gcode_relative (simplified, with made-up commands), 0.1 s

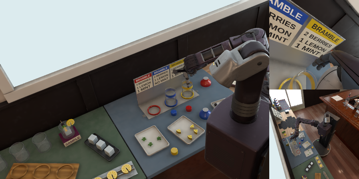R 514 -327 107, 1 0 -100, 72 -69 0, 72, tips 12 -3 105, 20 82 106, 5 82 105, -8 34 55, -18 33 50. Base. Camera -163 480 966, 63 -44 -64, -66 -74 -14

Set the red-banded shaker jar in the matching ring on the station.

G91 G1 X-2.4 Y-10.2 Z12.4 A0.7 B-1.2 C-2.7 S72.2
